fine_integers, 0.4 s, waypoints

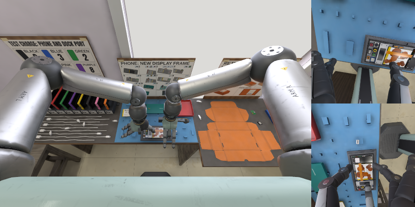R 414 -72 66, -1 0 -100, -100 1 1, 48, tips 0 -35 145, 23 102 130, 0 31 146, -23 101 131. L 399 86 61, 1 5 -100, 8 -100 -5, 126, tips 0 76 145, 23 -100 132, 0 -74 147, -23 -100 132. Base. Head 0 54. Camera 129 0 719, 59 0 -81, 0 -100 0
41395,-7186,6558,22148,-22276,-113,4771,0,-3489,14490,2303,10178,12970,0,3052,14641,-2303,10101,13069,39906,8562,6132,-30903,-1307,-112,12610,0,7554,14500,2303,-9999,13154,0,-7408,14653,-2303,-9999,13154,0,0,0,-5,9411

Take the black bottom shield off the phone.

41446,-7180,5914,22138,-22263,-115,5263,0,-3647,14524,2303,10272,12886,0,3460,14683,-2303,10298,12872,39917,8619,6119,-30904,-1306,-108,12610,0,7576,14485,2303,-10245,12919,0,-7410,14652,-2303,-10245,12919,7,0,1,23,9405
